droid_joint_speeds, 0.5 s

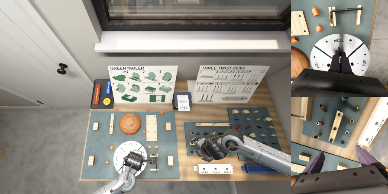R joints 20 66 -71 119 -55 -42 3, 219 -299 990, 0 0 -100, -86 -51 0, 94. L joints -16 17 -59 106 40 -82 97, 167 51 940, 0 1 -100, -97 24 0, 8. Torso joints 785. Base. Head 0 69. Camera 216 0 1812, 36 0 -93, 0 -100 0

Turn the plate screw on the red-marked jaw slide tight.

[0.00, 0.00, 0.00, 0.00, 0.00, 0.00, 0.00, 0.00, 0.01, 0.11, 0.10, 0.06, -0.80, -0.01, -0.93, 1.00, 0.000, 0.000, 0.000, 0.000, 0.00, 0.00]
